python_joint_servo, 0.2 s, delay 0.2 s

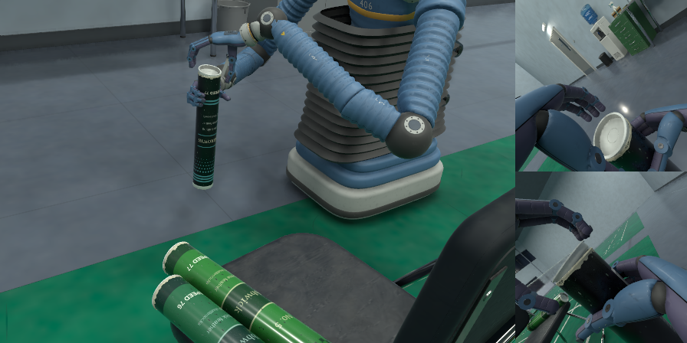R joints 36 35 -38 116 16 -8 107, 691 -11 498, 17 98 1, 98 -17 4, 61, tips 10 7 146, 22 84 142, 6 82 142, -10 87 137. L joints 71 34 -56 127 29 -65 39, 697 -32 573, 27 -26 -93, -74 56 -37, 97, tips 15 15 141, 23 -98 142, 6 -98 142, -11 -98 137. Torso joints 51. Camera 1385 1251 1080, -49 -71 -50, -84 53 7
right.servo_j([0.627, 0.613, -0.661, 2.026, 0.281, -0.142, 1.859])
right.gripper.move(0.061)
right.move_thumb(0.010, 0.007, 0.146)
right.move_index(0.022, 0.084, 0.142)
right.move_middle(0.006, 0.082, 0.142)
right.move_ring(-0.010, 0.087, 0.137)
left.servo_j([1.236, 0.590, -0.970, 2.212, 0.504, -1.142, 0.673])
left.gripper.move(0.097)
left.move_thumb(0.015, 0.015, 0.141)
left.move_index(0.023, -0.098, 0.142)
left.move_middle(0.006, -0.098, 0.142)
left.move_ring(-0.011, -0.098, 0.137)
torso.move(0.051)

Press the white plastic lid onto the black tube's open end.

right.servo_j([0.628, 0.613, -0.663, 2.026, 0.281, -0.142, 1.859])
right.gripper.move(0.046)
right.move_thumb(0.011, 0.025, 0.147)
right.move_index(0.021, 0.067, 0.140)
right.move_middle(0.007, 0.076, 0.141)
right.move_ring(-0.010, 0.082, 0.136)
left.servo_j([1.343, 0.716, -1.065, 2.101, 1.051, -0.734, 0.122])
left.gripper.move(0.098)
left.move_middle(0.007, -0.098, 0.142)
